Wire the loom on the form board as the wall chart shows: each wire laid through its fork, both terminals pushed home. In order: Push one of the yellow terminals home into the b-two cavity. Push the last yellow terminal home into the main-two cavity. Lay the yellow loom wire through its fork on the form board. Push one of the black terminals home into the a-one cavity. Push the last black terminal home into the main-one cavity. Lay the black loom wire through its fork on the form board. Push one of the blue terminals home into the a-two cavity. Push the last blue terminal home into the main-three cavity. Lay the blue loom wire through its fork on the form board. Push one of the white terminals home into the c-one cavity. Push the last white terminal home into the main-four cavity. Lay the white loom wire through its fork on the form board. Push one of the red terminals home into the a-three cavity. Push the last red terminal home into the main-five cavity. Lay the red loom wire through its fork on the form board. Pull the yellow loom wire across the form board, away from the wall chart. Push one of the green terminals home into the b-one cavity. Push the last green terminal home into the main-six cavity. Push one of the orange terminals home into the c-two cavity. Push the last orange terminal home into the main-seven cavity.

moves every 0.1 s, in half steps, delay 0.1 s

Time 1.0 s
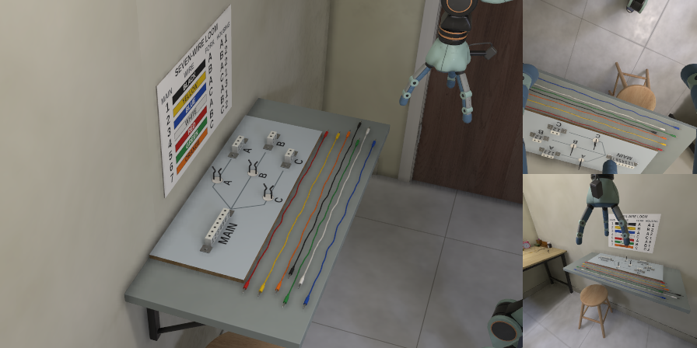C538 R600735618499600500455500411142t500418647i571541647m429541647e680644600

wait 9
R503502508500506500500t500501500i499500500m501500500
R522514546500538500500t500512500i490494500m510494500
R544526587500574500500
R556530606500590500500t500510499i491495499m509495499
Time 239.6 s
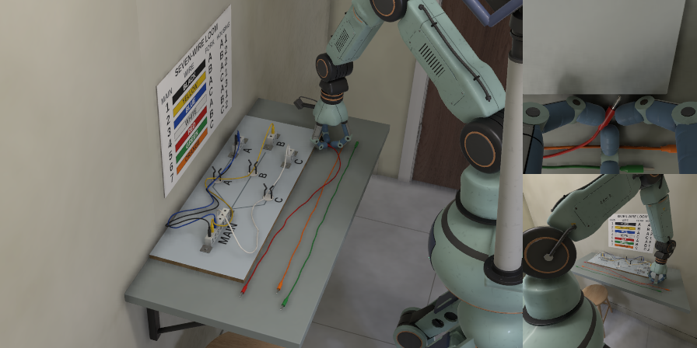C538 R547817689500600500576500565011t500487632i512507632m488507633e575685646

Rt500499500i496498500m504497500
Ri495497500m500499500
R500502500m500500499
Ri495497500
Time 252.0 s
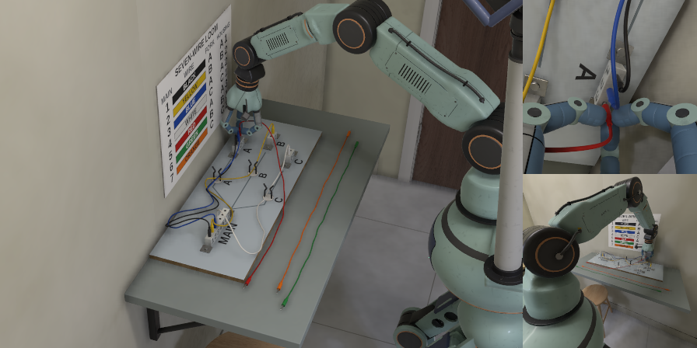C538 R486804684487599505412486545005t500487633i509505633m493504633e555699636

Ri499499499m501500499
R500502500t500507496i492495493m510495493
R500508500t500512492i487492487m516491487
R500514500t500512492i486492487m516491487
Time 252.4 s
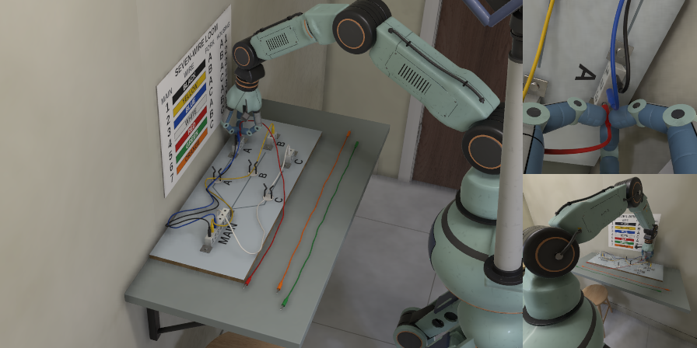C538 R486804684487599505412486545003t500488632i507504632m493503632e555699636

R500520500t500513491i484491485m518490485
R500526500t500514490i482489483m519489482
R500524500t500516489i480488481m521488480
hold
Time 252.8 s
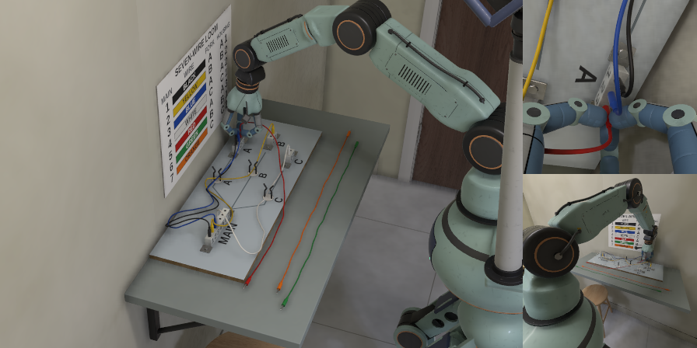C538 R486806684486599505412485545003t500488632i507504632m493504632e555700636

hold
R498504501
R498496501
R498494501
hold
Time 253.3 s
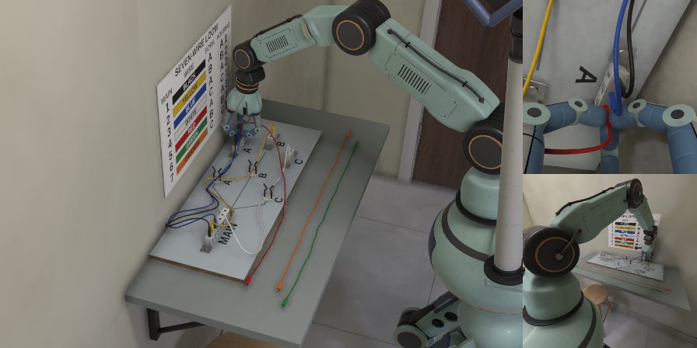C538 R486805684487599505412486545002t500488632i507504633m493503633e555700636

Rt500517487i479488479m522488478
hold
Rt500517487m522488478
Rt500513491i485491485m516491485
Rt500504496i497498494m504499494
Rt500497499i506503499m494504499
Ri507504500m493505500
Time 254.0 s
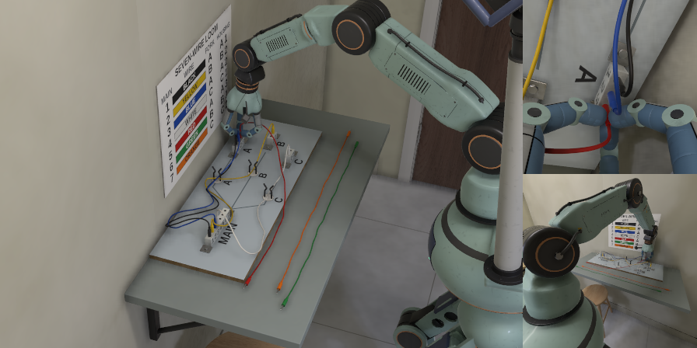C538 R486805684487599505412486545003t500487633i507504632m493503632e555700636

Rt500497500i508505501m492505501
Ri504502501m496502501
Ri501501500m499501500
R499494498
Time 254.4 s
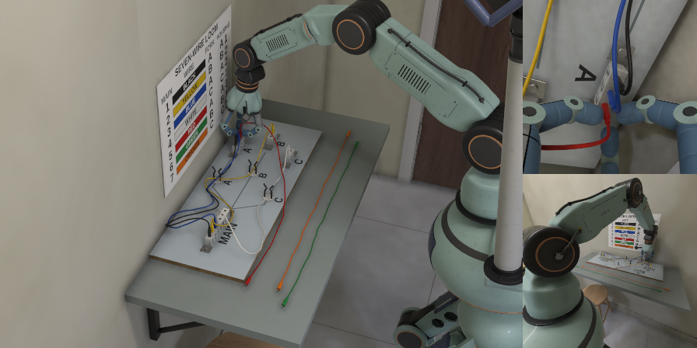C538 R486805684486599505412486545016t500484632i514507632m486508633e555700636

R499456498
R500424500
R500444500
R500482500t500501500i500501501
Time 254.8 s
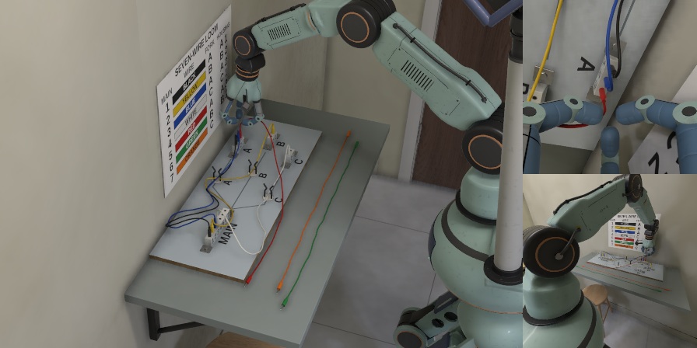C538 R486794684486599506412485545016t500484632i513507632m486508633e557695635

R498498501
hold
Ri500501500
R499500498t500497500i502502499m498501500
R500486468t500486501i514509499m488507500
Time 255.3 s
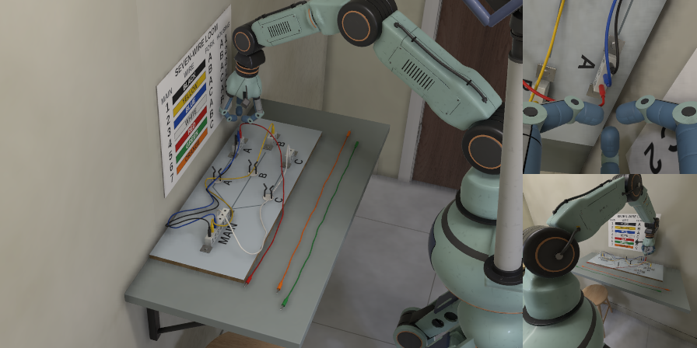C538 R486793684486599505412485545015t500485632i514507633m486508633e557694635

R501464428500498503500t500481505i528517510m478512511
R502464398t500480510i522513511
R503482388502498503500t500487509i511506508
R502494384503496505500t500493505i501500502
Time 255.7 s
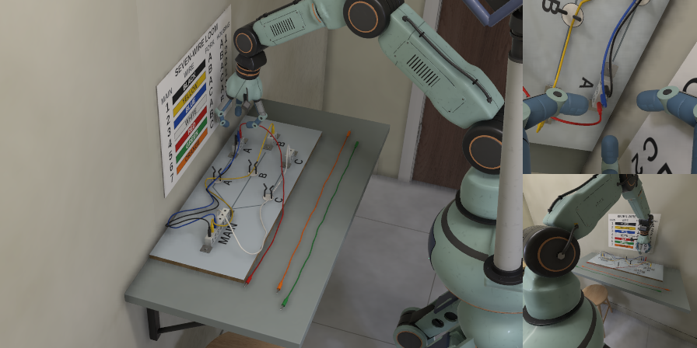C538 R486788670485599505412484544058t500466638i535521641m468518641e559684627

R502498384503494505500t500496502
R504500383501496504500t500499500i498499500
R504500383501496504500
R502500384503496505500
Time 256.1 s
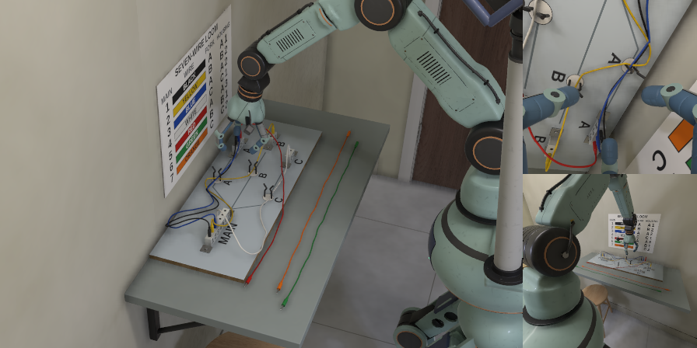C538 R487787644480598507411479541067t500459644i537521643m464520643e562673613

R502502384503496505500
R502500381502494506500
R502500381502494506500
R504500383503496505500
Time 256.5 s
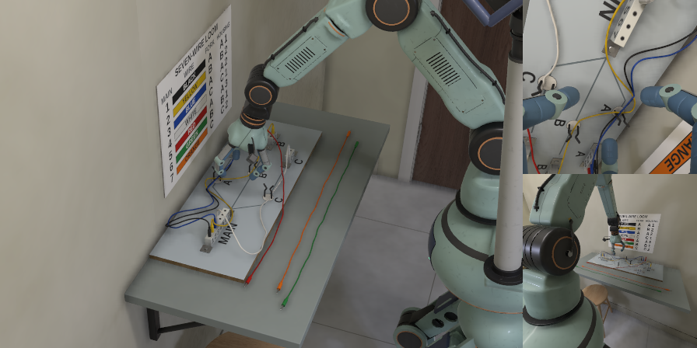C538 R487787618475597509411474537066t500459643i536521643m464520643e565667601

R502500384503496505500
R501502382502496506500
R503504386502496506500
R502514391502496506500
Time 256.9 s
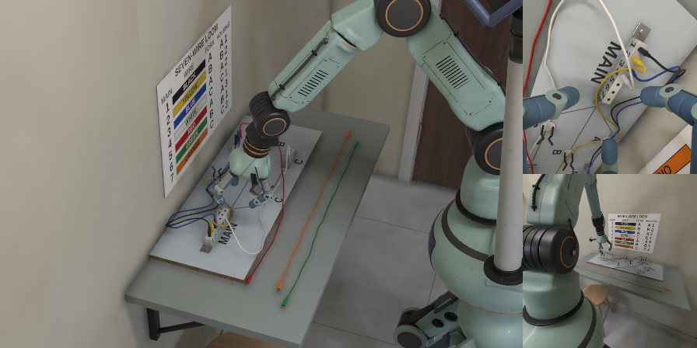C538 R488787592471595511411469533066t500459643i536521643m464520643e566665590

R502534401501498504500
R501560414501498502500
R500580427
R500562454
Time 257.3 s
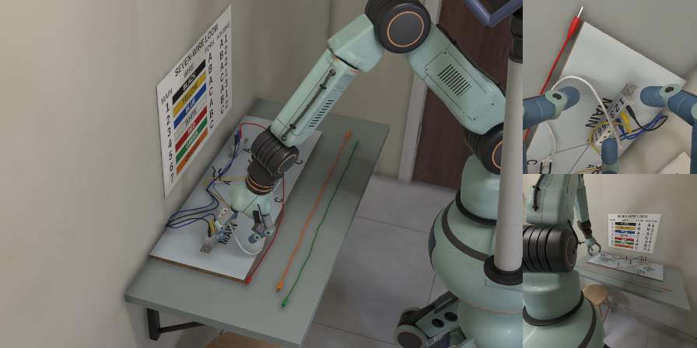C538 R489795570468594512411466531066t500459643i536521643m464520643e561669579

R500526483498500501500
R502504499
hold
hold
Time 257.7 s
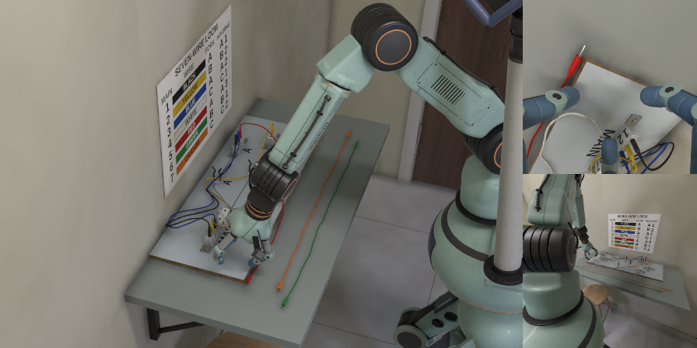C538 R489803564468594511411466531066t500459643i536521643m464520643e557674575

R501514502
R501528504
R501532504
R501528504
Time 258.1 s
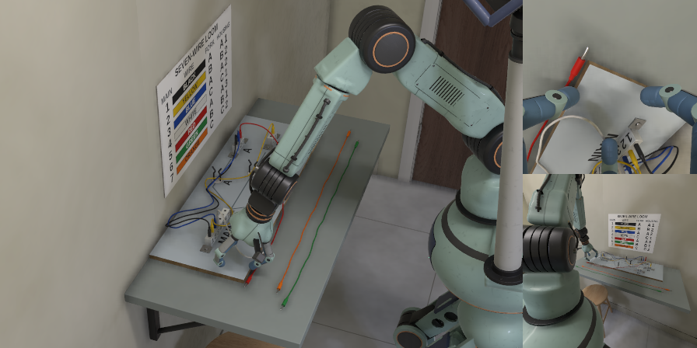C538 R489806564468594511411466531066t500459643i536521643m464520643e555676575

R501522502
R500514500
hold
Rt500499500
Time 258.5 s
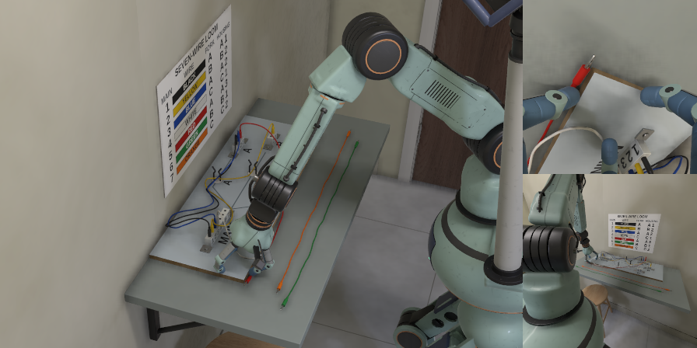C538 R489811564468594511411466531066t500460643i536521643m464520643e553679575

R498504501t500498501
hold
Rt500497501
R498502501501500502500
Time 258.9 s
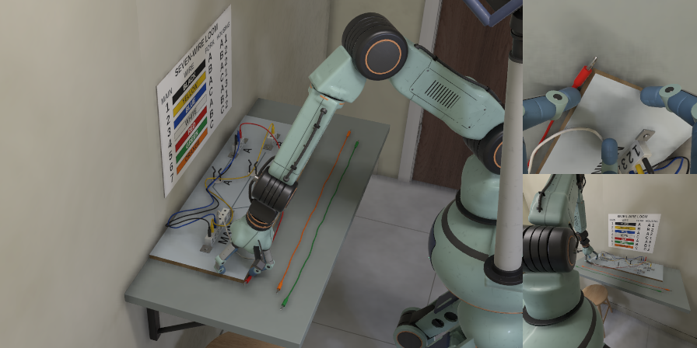C538 R489811564468594511411466531065t500460643i536521643m464520643e553679575

R499502498
R495504489t500497501
R491504477t500496501
R488502469
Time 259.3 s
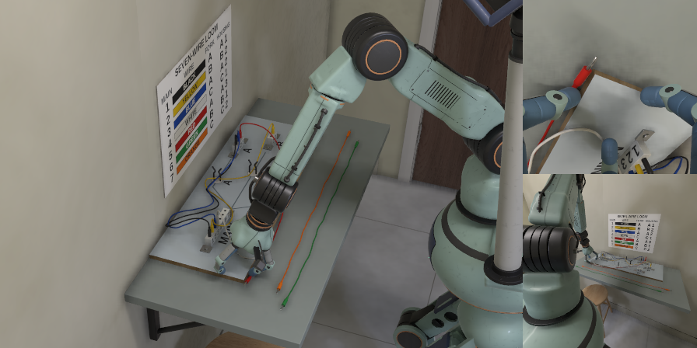C538 R489811564468594511411466531065t500460643i536521643m464520643e552679574

R487502468
R491502480t500495501
R496496491
R498472497
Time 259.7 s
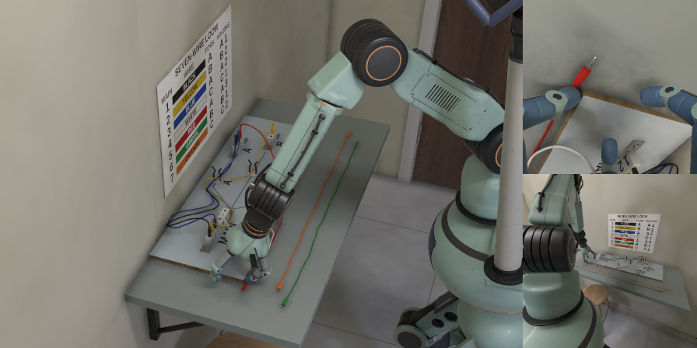C538 R487811558468594511411466530066t500460643i536521643m464520643e552681571

R499452498t500497501
R499464498t500501500
R500488500t500503499
hold
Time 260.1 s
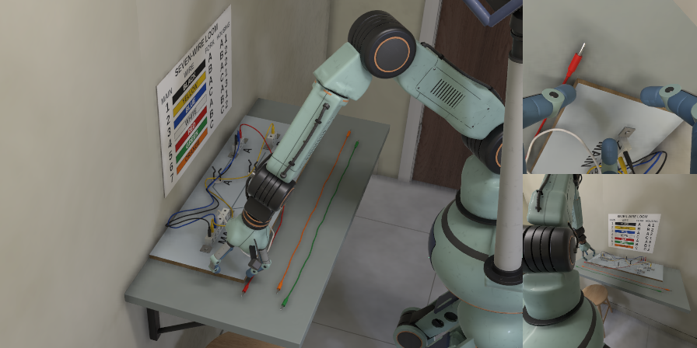C538 R487804558467594511411465530069t500456644i536521643m464520643e555676572

Rt500502500
R502500499499496498500t500504497i495497493m505497493
R507502495502472489500t500510493i489494489m510494489
R509504491502444479500t500512490i490494491m510495491
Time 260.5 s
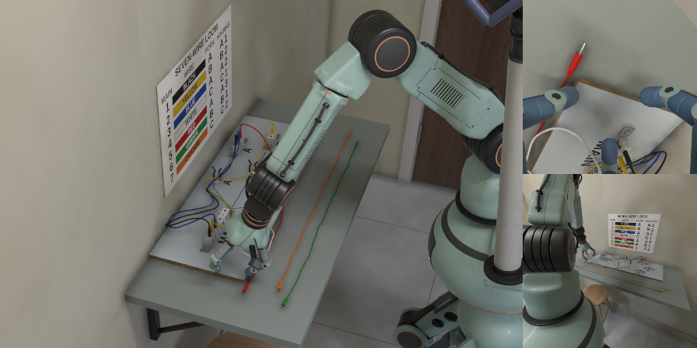C538 R487804558468594511411466530063t500459643i534520642m466519642e556676572

R511506488502432474500t500509492i491495495m509495495
R512506486503428473500t500505496i491495499m508496499
R512506486503428473500i495497500m505497500
R514506485502430474500t500503500i496497500m505497500
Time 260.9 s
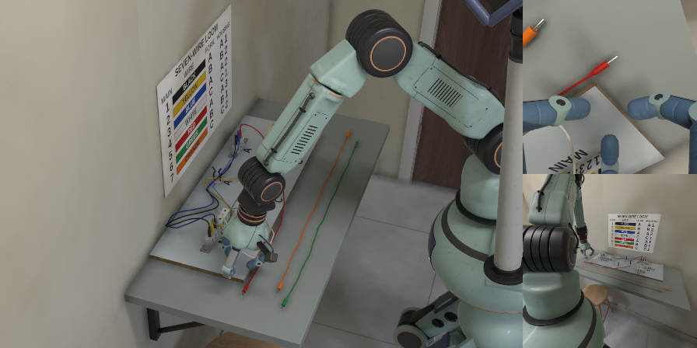C538 R490805555481598502403482484036t500472633i521513633m478513633e554677574

R520504479501436477500t500506500i496498500m505497500
R524504476503448481500t500506500i497498500
R517502483502468489500t500505500
Rt500504500
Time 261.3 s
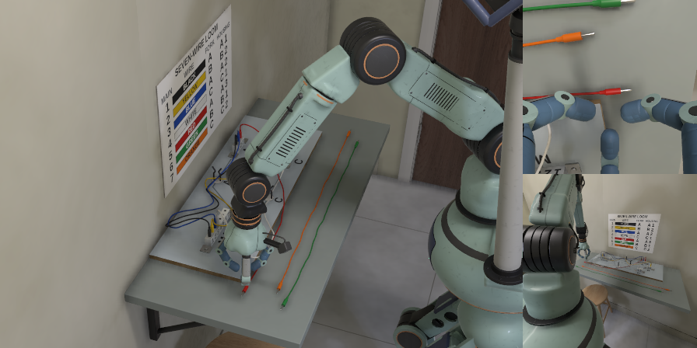C538 R494806551498600500419498441024t500478633i517510633m484509633e552681572

Rt500501499i497498498m503498498
Rt500502500i499500500m500500499
R500504500m499500500
R501524502i501501501
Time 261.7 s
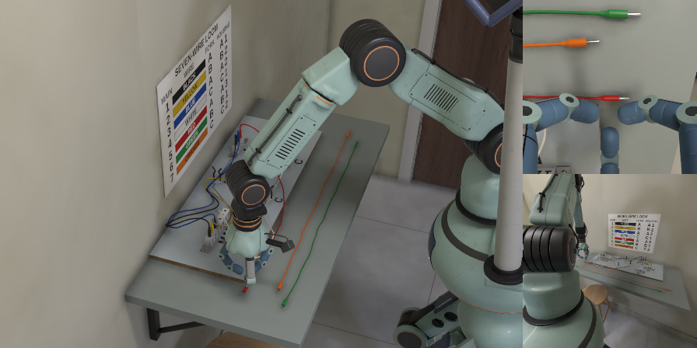C538 R495806551500600500423500437019t500481632i515508632m486508632e551681572

R500546503502502499500
R498546501
R498536501
R501526502
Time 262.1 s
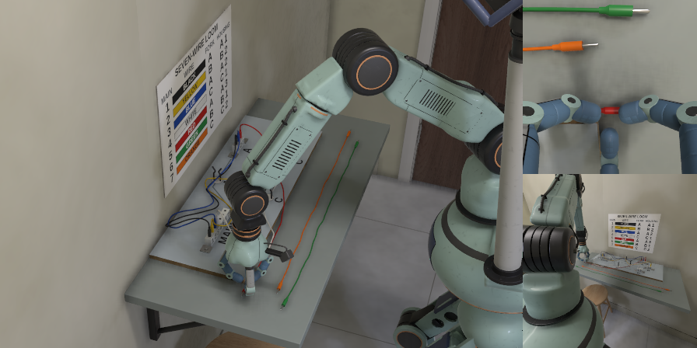C538 R495814551501600500422501438020t500482633i515509633m484509632e548686571

R501520502
R500512500
hold
hold
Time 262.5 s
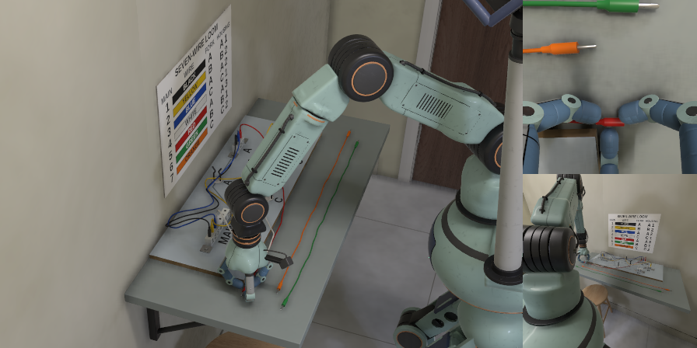C538 R495818551500600500422500438019t500482632i515509632m484508632e547688571

Rt500505500i496498500m504498500
hold
hold
Rt500504501i496498501m504498501
Rm500501501
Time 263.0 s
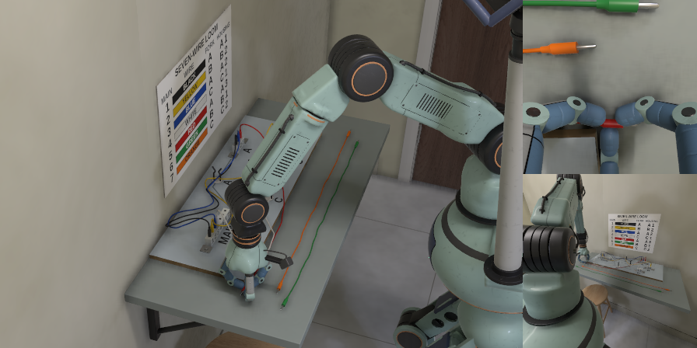C538 R495818551500600500422500437011t500487632i512507632m488507632e546688571

Rt500504500i501500500
Rt500500499i499499499m502499499
Rt500501498i497498497m505497497
Rt500503498i493497496m507496496
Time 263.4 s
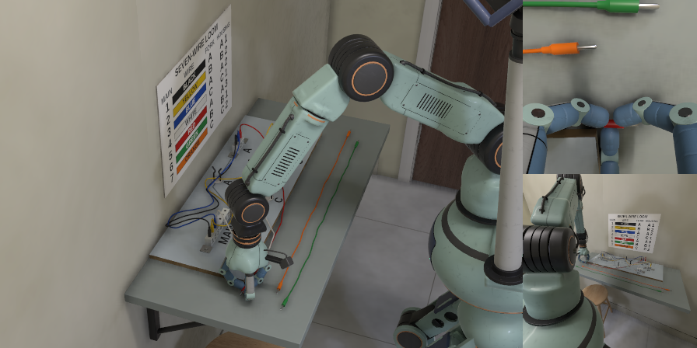C538 R495818551500600500422500438008t500490632i511506632m488507632e547688571

Rt500504497i493497496m508496495
R506500498m507496496
R514494495t500504498
R523486494
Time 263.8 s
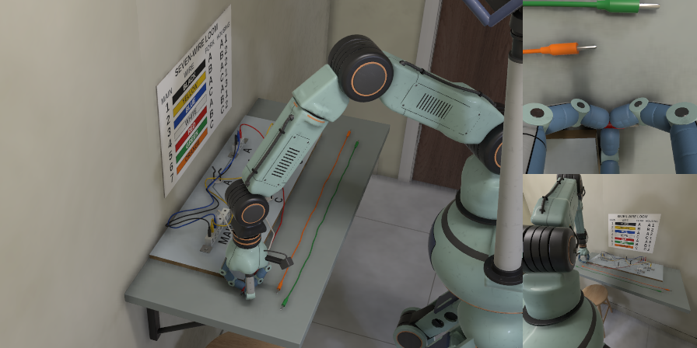C538 R496818551500600500422500437005t500490631i509503631m489506631e547688571

R532484497
R538486498499504498500
R539488500498510497500
R529490504495526493500
